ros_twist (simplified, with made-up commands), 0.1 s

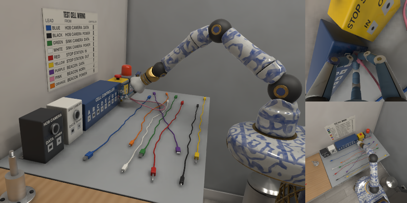R 763 -166 53, 78 2 -63, -63 -2 -78, 4, tips 0 -5 142, 11 6 145, -10 6 144. Base. Camera 317 962 433, 23 -92 -32, -96 -26 7

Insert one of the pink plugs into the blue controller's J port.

twist: {linear: {x: 0.000, y: 0.000, z: 0.000}, angular: {x: 0.00, y: 0.00, z: 0.00}}
gripper: {position: 0.021}
thumb: {thumb_x: 0.000, thumb_y: 0.010, thumb_z: -0.005}
index: {index_x: 0.000, index_y: 0.000, index_z: 0.000}
middle: {middle_x: 0.000, middle_y: 0.000, middle_z: 0.000}
cmd_vel: {linear: {x: 0.000, y: 0.000}, angular: {z: 0.00}}
